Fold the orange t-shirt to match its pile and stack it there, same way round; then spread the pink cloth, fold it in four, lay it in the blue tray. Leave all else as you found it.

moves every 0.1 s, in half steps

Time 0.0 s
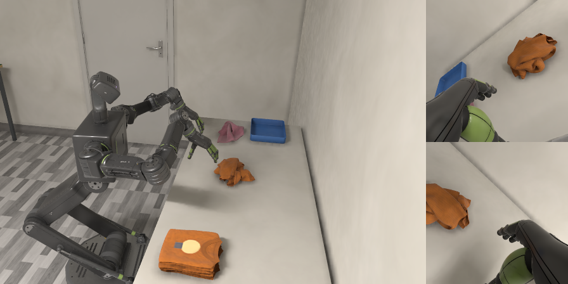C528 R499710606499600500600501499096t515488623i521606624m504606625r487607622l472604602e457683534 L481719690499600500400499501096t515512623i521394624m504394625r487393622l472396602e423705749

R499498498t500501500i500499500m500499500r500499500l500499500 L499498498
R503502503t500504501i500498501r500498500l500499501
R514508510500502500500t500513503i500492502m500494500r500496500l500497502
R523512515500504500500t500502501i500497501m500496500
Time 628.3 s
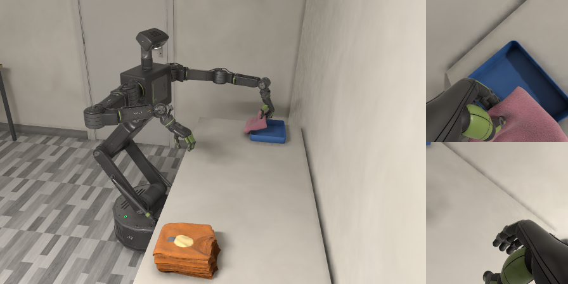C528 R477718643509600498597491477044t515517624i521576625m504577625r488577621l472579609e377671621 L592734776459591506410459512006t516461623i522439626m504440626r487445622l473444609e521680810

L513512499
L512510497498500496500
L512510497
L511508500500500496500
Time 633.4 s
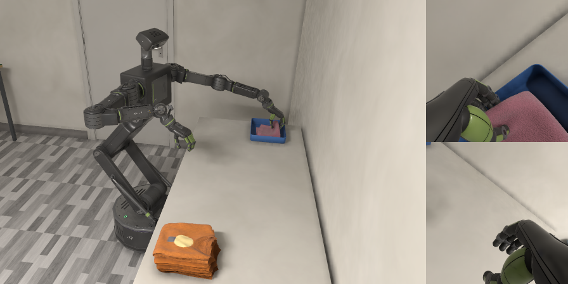C528 R477718643509600498597491477044t515517624i521576625m504577625r488577621l472579609e377671621 L614747772500600500401500514030t515476624i521431625m504431625r487431622l472429609e520689806

L500496500498500496500t500504500i500496500m500495500r500496500l500496500
L499496503498500496500i500497500m500497500l500497500
L501496502500500496500t500504500i500496500m500496500r500496500l500496500
hold
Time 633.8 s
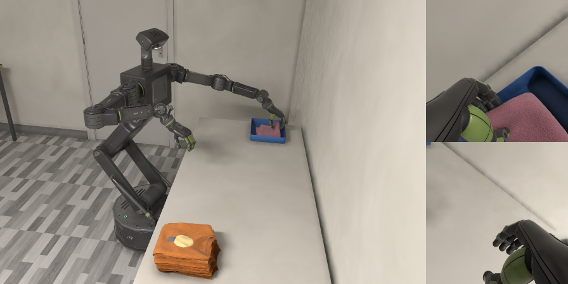C528 R477718643509600498597491477044t515517624i521576625m504577625r488577621l472579609e377671621 L614747772504600500401504514040t515481624i521426625m504425625r487425622l472423609e520689807

L500496500498500496500t500504500i500496500m500496500r500496500l500496500
L500496500
L501496502498500496500t500504500i500496500m500496500r500496500l500496500
L500496500500500496500e500494504
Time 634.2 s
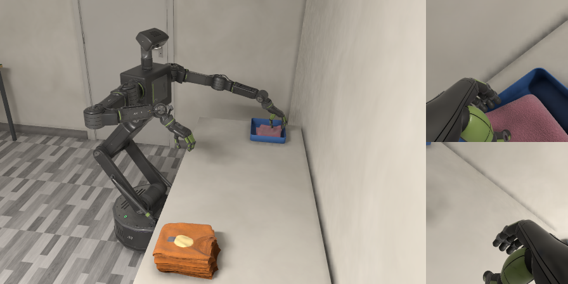C528 R477718643509600498597491477044t515517624i521576625m504577625r488577621l472579609e377671621 L615747772506600499401506514048t515484624i521422625m504421625r487421622l472419610e519689808

L500496500t500504500i500496500m500496500r500496500l500496500
L500494500499500498500m500498500
L501494502498500496500t500504500i500496500m500497500r500496500l500496500
hold
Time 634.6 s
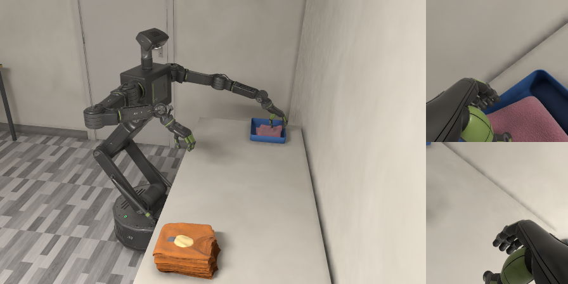C528 R477718643509600498597491477044t515517624i521576625m504577625r488577621l472579609e377672621 L616746772508600499401508514056t515488624i521417625m504418625r487417622l472414610e520689809

L501496502500500496500m500498500
hold
hold
hold
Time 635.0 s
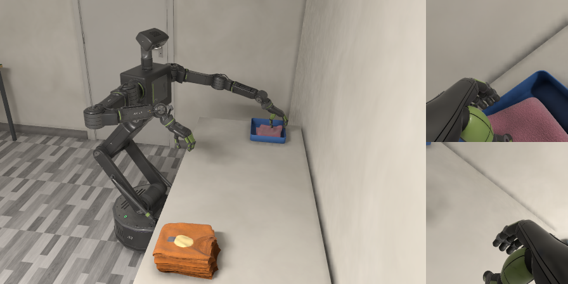C528 R477718643509600498597491477044t515517624i521576625m504577625r488577621l472579609e377672621 L616746772510599499401510514060t515490624i521416625m504416625r487415622l472413609e519689810

L496480502499500498500
L496460502
L495450502498498496500
L492450501498498495500
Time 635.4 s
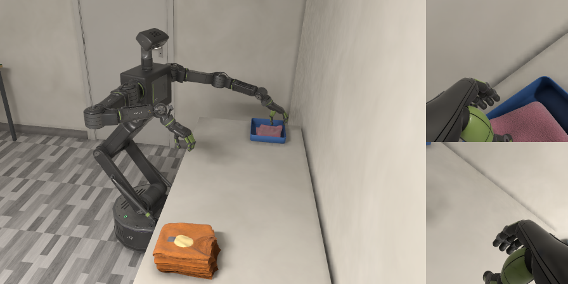C528 R477718643509600498597491477044t515517624i521576625m504577625r488577621l472579609e377672621 L616739772512599499402512513060t515490624i521416625m504416625r487415622l472413609e519686813

L487452501498500495500
L483452501500500496500
L473454499500500496500
L464456498
